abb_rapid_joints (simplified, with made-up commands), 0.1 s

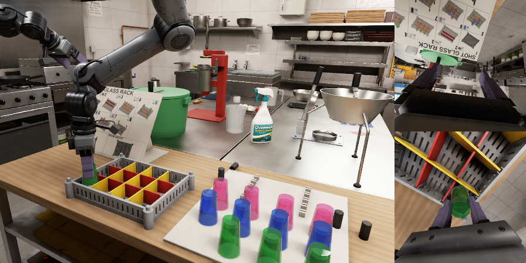R joints 54 -6 -127 90 -58 -36 57, 161 32 931, 0 -1 -100, -76 -64 0, 42. L joints -28 56 -2 138 -13 -53 67, 423 309 1216, 77 0 -64, 0 100 0, 94. Torso joints 715. Base. Camera -406 -550 1307, 88 36 -31, 38 -92 3
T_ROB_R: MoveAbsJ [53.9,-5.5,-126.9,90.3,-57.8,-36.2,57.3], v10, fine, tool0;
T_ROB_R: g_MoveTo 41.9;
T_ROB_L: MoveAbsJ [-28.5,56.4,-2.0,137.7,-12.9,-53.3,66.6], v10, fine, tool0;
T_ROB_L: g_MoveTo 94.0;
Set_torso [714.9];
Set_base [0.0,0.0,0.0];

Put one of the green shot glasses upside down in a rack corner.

T_ROB_R: MoveAbsJ [53.1,-5.7,-127.5,88.6,-56.3,-36.0,55.7], v80, fine, tool0;
T_ROB_R: g_MoveTo 57.9;
T_ROB_L: MoveAbsJ [-28.5,56.4,-2.0,137.7,-12.8,-53.2,66.6], v10, fine, tool0;
Set_base [-0.2,0.1,0.0];
